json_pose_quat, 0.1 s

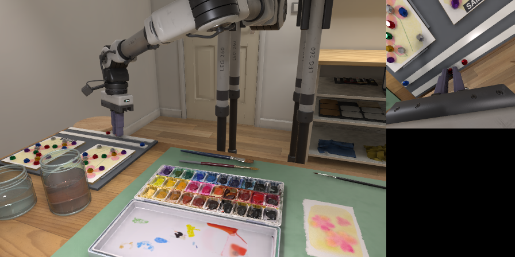R 486 -415 26, 10 -5 -99, -48 -88 0, 12. Base. Camera 1180 48 350, -88 -28 -37, -29 96 -3
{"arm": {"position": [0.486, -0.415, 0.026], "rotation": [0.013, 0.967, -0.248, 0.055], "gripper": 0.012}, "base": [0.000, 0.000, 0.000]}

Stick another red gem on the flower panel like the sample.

{"arm": {"position": [0.487, -0.415, 0.037], "rotation": [0.013, 0.968, -0.246, 0.055], "gripper": 0.001}}
